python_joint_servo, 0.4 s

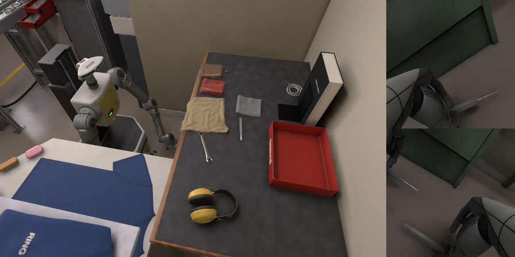R joints 7 19 -55 75 -23 -51 85, 489 -138 49, 1 4 -100, 98 -20 0, 12, tips 16 31 122, 18 71 124, 7 47 80, -11 44 71. L joints 31 14 -77 54 -7 -42 94, 598 63 47, 0 -4 -100, -100 -3 0, 0, tips 18 -39 123, 19 -61 124, 7 -48 68, -11 -47 60. Torso joints 261. Base. Camera 924 -1001 1820, -12 61 -78, 98 18 -1
right.servo_j([0.122, 0.324, -0.961, 1.313, -0.409, -0.890, 1.484])
right.gripper.move(0.012)
right.move_thumb(0.016, 0.031, 0.122)
right.move_index(0.018, 0.071, 0.124)
right.move_middle(0.007, 0.047, 0.080)
right.move_ring(-0.011, 0.044, 0.071)
left.servo_j([0.542, 0.244, -1.350, 0.943, -0.125, -0.730, 1.649])
left.gripper.move(0.000)
left.move_thumb(0.018, -0.039, 0.123)
left.move_index(0.019, -0.061, 0.124)
left.move_middle(0.007, -0.048, 0.068)
left.move_ring(-0.011, -0.047, 0.060)
torso.move(0.261)
base.move(0.000, 0.000, 0.000)

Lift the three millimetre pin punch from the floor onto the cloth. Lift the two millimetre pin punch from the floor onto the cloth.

right.servo_j([0.167, 0.326, -1.035, 1.276, -0.398, -0.896, 1.554])
right.gripper.move(0.013)
right.move_middle(0.006, 0.048, 0.079)
left.servo_j([0.536, 0.257, -1.359, 0.926, -0.138, -0.693, 1.647])
left.move_thumb(0.017, -0.048, 0.119)
left.move_index(0.020, -0.053, 0.121)
left.move_ring(-0.011, -0.047, 0.061)
